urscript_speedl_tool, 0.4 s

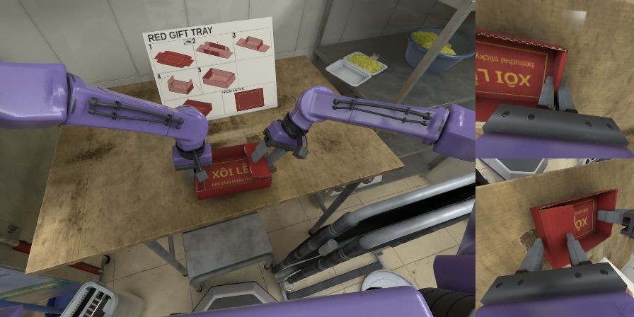R 74 514 374, -49 86 -10, -85 -50 -17, 46. L -123 548 335, -7 100 -1, -98 -7 -20, 11. Base. Head -6 54. Camera 575, 0 81 59, 100 0 0

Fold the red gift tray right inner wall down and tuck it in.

speedl(in_tool([-0.001, -0.002, 0.015, 0.28, 0.00, 0.00]), a=5) # right
rq_move(130) # right
speedl(in_tool([0.000, 0.000, 0.000, 0.00, 0.00, 0.00]), a=5) # left
rq_move(254) # left
set_base([0.000, 0.000, 0.000])
set_head([0.00, 0.00])
